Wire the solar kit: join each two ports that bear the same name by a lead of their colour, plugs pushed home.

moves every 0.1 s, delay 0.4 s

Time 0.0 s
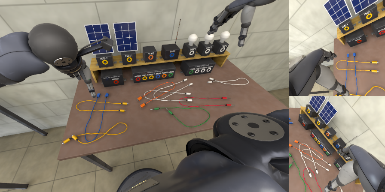C549 R572539357500600500450500587096t515488623i521606624m504606625r487607622l472604602e623528279 L447572330500600500550500413096t515512623i521394624m504394625r487393622l472396602e390534267 E469550

hold
R500498500 L500498500
R500492500e500492500 L500492500e500492500
R500484500e500483500 L500483500e500483500
R500477499e500478500 L500476499e500478500
R500472499e499477502 L500473499e500476500
R499475499e499478502 L500476500e500477500
R499479500e500479501 L500479500e500479500
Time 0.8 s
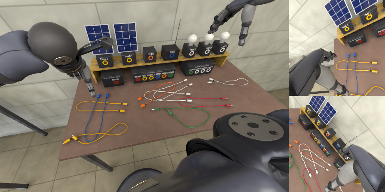C549 R572539357500600500450500587096t515488623i521606624m504606625r487607622l472604602e623528279 L447571331500600500550500413096t515512623i521394624m504394625r487393622l472396602e390534267 E469550

R500479501e500479500 L500479500e500479500
R500479500e500479500 L500480500e500480500
R500480499e500480500 L499480500e500480500
R500483499e501480498 L499483499e499481500
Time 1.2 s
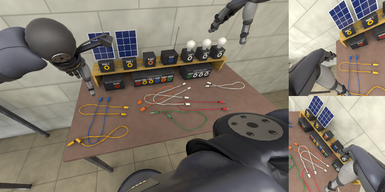C549 R572538357500600500450500587096t515488623i521606624m504606625r487607622l472604602e623528279 L447570330500600500550500413096t515512623i521394624m504394625r487393622l472396602e390533267 E469550

R500489500e501484497 L500489499e499485500
L500497500
hold
hold
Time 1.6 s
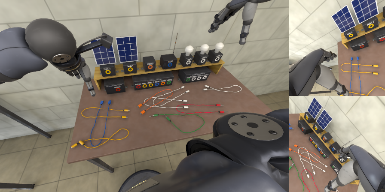C549 R572538357500600500450500587096t515488623i521606624m504606625r487607622l472604602e623528279 L447570330500600500550500413096t515512623i521394624m504394625r487393622l472396602e390533267 E469550

hold
hold
R499500500
R496502502499501501500
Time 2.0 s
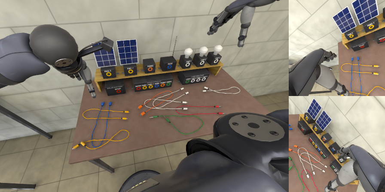C549 R572539357500600500450500587096t515488623i521606624m504606625r487607622l472604602e623528278 L447572330500600500550500413096t515512623i521394624m504394625r487393622l472396602e390534267 E469550

R490506505496502502500
R483511509494503504500e497504520
R476517513491505506500e495507528
R470523516488507508500e493511534
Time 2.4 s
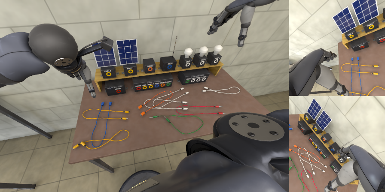C549 R571540358499600499450500587096t515488623i521606624m504606625r487607622l472604602e623528279 L447572331500600500550500413096t515512623i521394624m504394625r487393622l472396602e390534268 E469550

R464530516485509509500e490516540
R460535516483511510500
R457542514480513511500
R456547511477515512500
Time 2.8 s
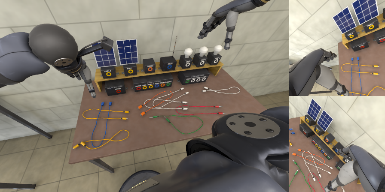C549 R563545362492599489455507589096t515488623i521606624m504606625r487607622l472604602e622529286 L447572331500600500550500413096t515512623i521394624m504394625r487393622l472396602e390534267 E469550

R457551507475518512500
R459554504474520511500e482546526
R462555499472521510500e481553520
R467556495471522509500e481554513
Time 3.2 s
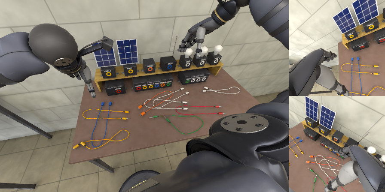C549 R542564367470588462470529591096t515488623i521606624m504606625r487607622l472604602e615544308 L447572330500600500550500413096t515512623i521394624m504394625r487393622l472396602e390534267 E469550

R472555493472522507500e484551503
R476552490473521505500e484550498
R481546488474520503500e486546492
R486541488477518502500e488539489
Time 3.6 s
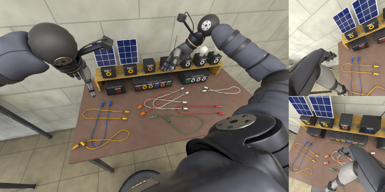C549 R525587367443561444490562578096t515488623i521606624m504606625r487607622l472604602e608566317 L447572331500600500550500413096t515512623i521394624m504394625r487393622l472396602e390534267 E469550

R489535489481515501500e490532488
R493527491485512501500e493524489
R496518493490508500500e495516492
R498509496495504500500
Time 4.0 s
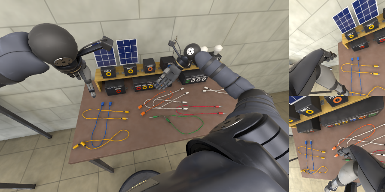C549 R516606363424535446505587549096t515488623i521606624m504606625r487607622l472604602e601585315 L447572330500600500550500413096t515512623i521394624m504394625r487393622l472396602e390534267 E469550

R499503499498501500500
hold
R500499500500500500500
hold
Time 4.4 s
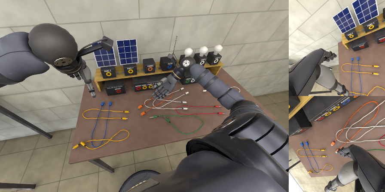C549 R513615360417526451509594534096t515488623i521606624m504606625r487607622l472604602e599592311 L447572330500600500550500413096t515512623i521394624m504394625r487393622l472396602e390534267 E469550

hold
B500500496
B500500489
R500500500 B500500481
B500500475
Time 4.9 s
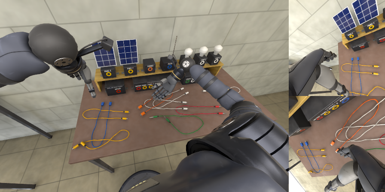C549 R513615360416525451509594533096t515488623i521606624m504606625r487607622l472604602e599593311 L447572330500600500550500413096t515512623i521394624m504394625r487393622l472396602e390534267 E469550

L502499500 B500500468
R501500500 B500500462
B500500456
R501500499 B500500451
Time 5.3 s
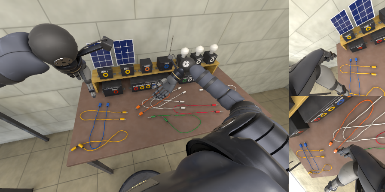C549 R513615360417525451509594533096t515488623i521606624m504606625r487607622l472604602e599593311 L447572331500600500550500413096t515512623i521394624m504394625r487393622l472396602e390534267 E469550

B500500445
L501500500 B500500440
B500500435
R501500500 B500500431
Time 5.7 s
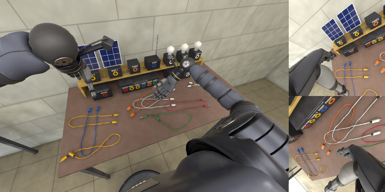C549 R513615360417525451509594533096t515488623i521606624m504606625r487607622l472604602e599593311 L447572330500600500550500413096t515512623i521394624m504394625r487393622l472396602e390534267 E469550

B500500427
B500500424
B500500421
B500500419
